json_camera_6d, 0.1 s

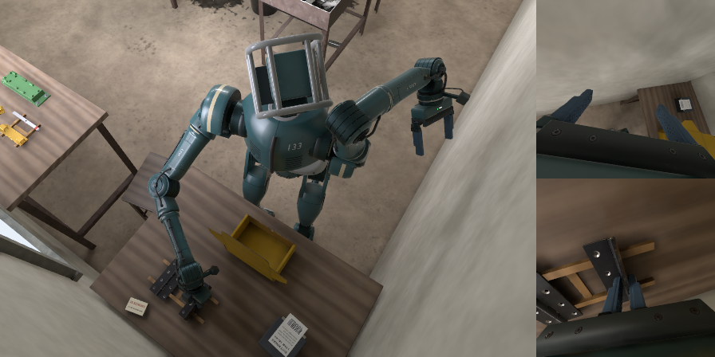R -250 441 1345, -3 69 72, 80 45 -40, 12. L 471 -101 1075, 26 87 43, -84 42 -35, 110. Base. Camera 2227, -2 -43 -90
{"right": {"position": [-0.250, 0.441, 1.345], "rotation": [0.597, -0.567, 0.567, 0.801, 0.447, -0.398], "gripper": 0.012}, "left": {"position": [0.471, -0.101, 1.075], "rotation": [0.485, 0.265, -0.833, -0.836, 0.420, -0.353], "gripper": 0.110}, "base": [0.000, 0.000, 0.000]}

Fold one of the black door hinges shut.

{"right": {"position": [-0.252, 0.441, 1.347], "rotation": [0.604, -0.566, 0.561, 0.797, 0.437, -0.418], "gripper": 0.012}, "left": {"position": [0.471, -0.101, 1.074], "rotation": [0.485, 0.265, -0.833, -0.836, 0.421, -0.352], "gripper": 0.110}, "base": [0.000, 0.000, 0.000]}
